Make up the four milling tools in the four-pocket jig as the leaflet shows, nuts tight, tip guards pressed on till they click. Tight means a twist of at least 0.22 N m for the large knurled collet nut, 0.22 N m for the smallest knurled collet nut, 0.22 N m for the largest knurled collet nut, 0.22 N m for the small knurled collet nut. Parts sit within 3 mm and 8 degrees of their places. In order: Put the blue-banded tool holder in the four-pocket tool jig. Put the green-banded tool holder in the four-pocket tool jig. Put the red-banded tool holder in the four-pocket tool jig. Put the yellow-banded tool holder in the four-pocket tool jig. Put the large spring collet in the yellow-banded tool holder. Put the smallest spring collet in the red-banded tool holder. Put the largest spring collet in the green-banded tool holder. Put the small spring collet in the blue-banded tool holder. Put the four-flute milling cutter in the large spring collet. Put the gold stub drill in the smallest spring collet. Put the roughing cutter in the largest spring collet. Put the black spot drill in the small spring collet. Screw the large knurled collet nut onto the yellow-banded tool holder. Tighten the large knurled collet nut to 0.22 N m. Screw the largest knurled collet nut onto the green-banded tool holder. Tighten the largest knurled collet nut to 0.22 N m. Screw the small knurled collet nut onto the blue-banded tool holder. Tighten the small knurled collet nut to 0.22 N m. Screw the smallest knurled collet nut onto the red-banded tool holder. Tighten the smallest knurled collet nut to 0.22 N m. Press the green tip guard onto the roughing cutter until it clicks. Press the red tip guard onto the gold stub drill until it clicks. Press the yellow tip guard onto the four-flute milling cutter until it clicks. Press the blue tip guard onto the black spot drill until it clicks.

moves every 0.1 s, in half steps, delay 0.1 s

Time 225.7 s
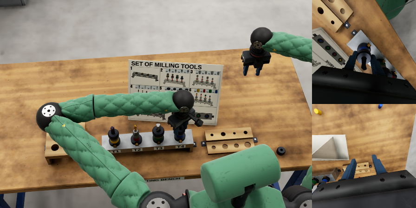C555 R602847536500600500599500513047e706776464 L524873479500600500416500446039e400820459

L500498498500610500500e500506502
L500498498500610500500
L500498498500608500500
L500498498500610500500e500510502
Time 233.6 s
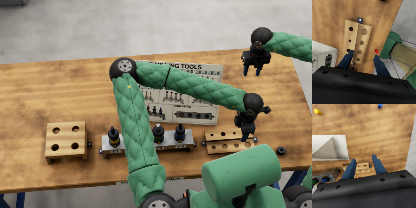C555 R603847536500600500599500513047e706776464 L591873474499600500516500401061e467798496

L596532490500418498500
L596530490502418498500
L598532490502418500500
L600534492502416500500
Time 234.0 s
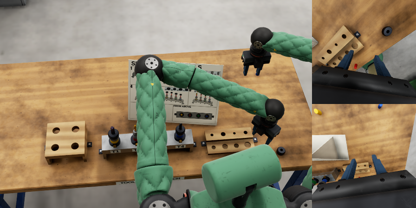C555 R603847536500600500599500513047e706776464 L613881472500600500571500430061e491799499

L598536492502416498500
L586542492502422498500
L570548493500430498500
L544546494500450498500
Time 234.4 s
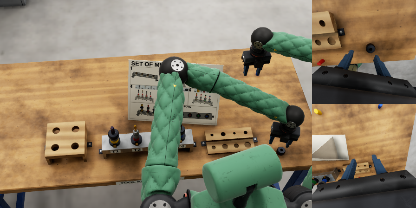C555 R603847536500600500599500513047e706776464 L634891470499600500598501483061e514801499

L520538496502474498500
L506522497
L500506498
L498498498500500500500
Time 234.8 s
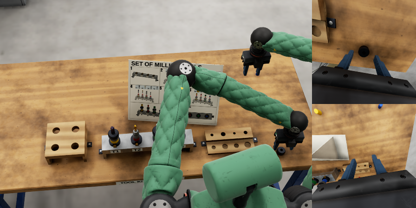C555 R602847536500600500599500513047e706776465 L638898470500600500600500501061e522806499

hold
hold
L500510498
L498530498
L498536498
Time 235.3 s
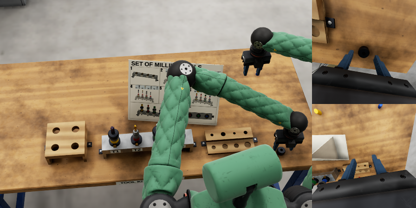C555 R603847536500600500599500513047e706776464 L638900470500600500600500501061e522807499

L498528498e507522503
L498514498e506512501
L500504498
hold
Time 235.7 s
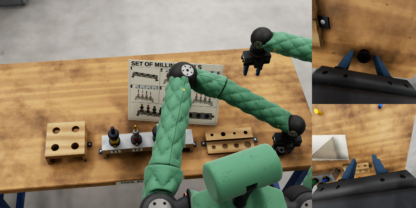C555 R603847536500600500599500513047e706775465 L638906470500600500600500501061e523809500

L498496498500500500460
L498496498500500500460
L500496498500500500460
L500496498500500500460
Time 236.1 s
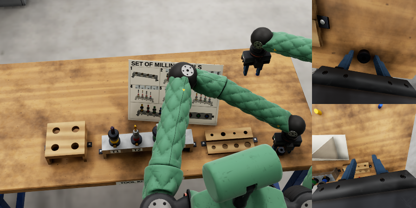C555 R603847536500600500599500513047e706776465 L638906470500600500600500501048e523810499

L498498498500500500462
hold
L498496498
L495478497500498500500
L489454496500492500500
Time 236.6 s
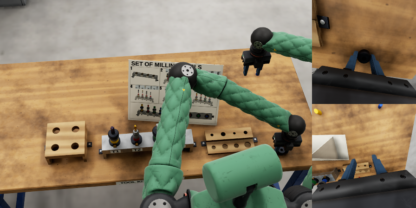C555 R603847536500600500599500513047e706776465 L638906470500600500600500501036e523810499

L464438492502484500500
L433436488500474500500
L412444484500470500500
L399456484500468500500
